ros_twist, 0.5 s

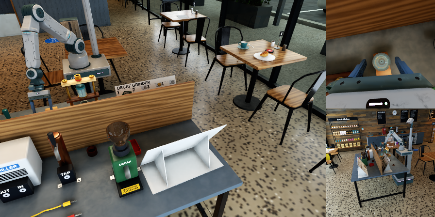R 532 -268 182, 47 -5 -88, -10 -100 0, 84. Base. Camera 1790 10 949, -75 31 -58, 38 92 -1

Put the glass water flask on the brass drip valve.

twist: {linear: {x: 0.000, y: -0.001, z: -0.063}, angular: {x: 0.00, y: 0.00, z: 0.00}}
gripper: {position: 0.084}
cmd_vel: {linear: {x: 0.000, y: 0.000}, angular: {z: 0.000}}
